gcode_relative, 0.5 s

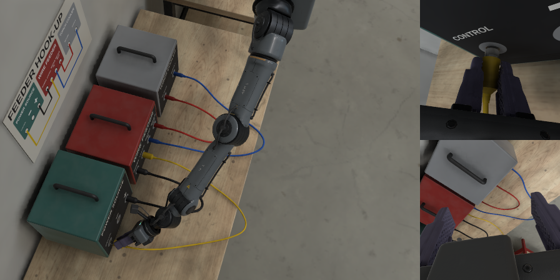R 454 59 552, 2 13 -99, -81 -57 -9, 94. L 502 838 82, 79 33 -51, -17 -68 -71, 20. Base. Camera 205 1256 1913, 1 -41 -91, -100 -6 2

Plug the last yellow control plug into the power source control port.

T2 G91 G1 X11.0 Y-3.1 Z0.9 A0.0 B0.0 C0.0 S0.0
M100 (base) -0.2 0.1 0.0
